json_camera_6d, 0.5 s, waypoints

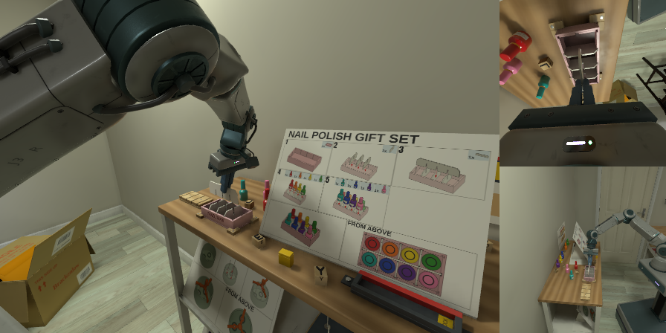R -72 64 671, -20 83 53, -73 23 -64, 2. Base. Camera 341, -6 -96 -27
{"arm": {"position": [-0.072, 0.064, 0.671], "rotation": [0.650, 0.513, -0.560, -0.734, 0.233, -0.638], "gripper": 0.002}, "base": [0.000, 0.000, 0.000]}

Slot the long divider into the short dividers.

{"arm": {"position": [-0.063, 0.076, 0.664], "rotation": [0.691, 0.499, -0.523, -0.691, 0.241, -0.681], "gripper": 0.000}, "base": [0.000, 0.000, 0.000]}
